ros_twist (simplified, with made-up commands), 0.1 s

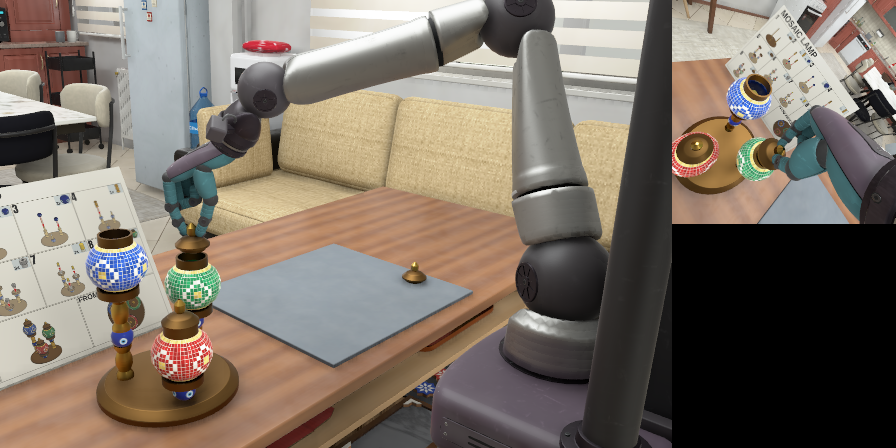R 563 178 239, 0 0 -100, 90 43 0, 4, tips 16 33 124, 17 59 125, 6 45 63, -10 43 56, -22 42 51. Base. Camera -220 772 566, 61 -73 -31, -76 -65 2

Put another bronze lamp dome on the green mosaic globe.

twist: {linear: {x: 0.010, y: -0.001, z: -0.020}, angular: {x: 0.00, y: 0.00, z: 0.00}}
gripper: {position: 0.000}
thumb: {thumb_x: 0.000, thumb_y: 0.000, thumb_z: 0.000}
index: {index_x: 0.000, index_y: 0.000, index_z: 0.000}
middle: {middle_x: 0.000, middle_y: 0.000, middle_z: 0.000}
ring: {ring_x: 0.000, ring_y: 0.000, ring_z: 0.000}
little: {little_x: 0.000, little_y: 0.000, little_z: 0.000}
cmd_vel: {linear: {x: 0.000, y: 0.000}, angular: {z: 0.00}}
